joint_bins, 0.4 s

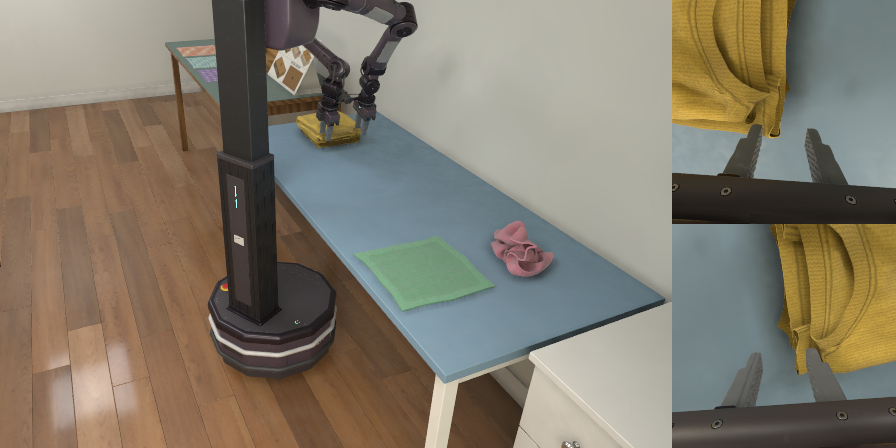R joints 69 20 -124 70 -31 -4 -8, 487 -81 852, 12 22 -97, 46 85 25, 43. L joints 58 -5 -116 68 -69 -31 141, 346 -4 853, 12 22 -97, -46 -85 -25, 42. Torso joints 941. Base. Camera -1407 -1256 1686, 72 49 -50, 57 -82 2

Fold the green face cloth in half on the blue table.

136 131 129 138 115 126 133 111 132 133 134 141 123 129 132 120 128 128 128 128
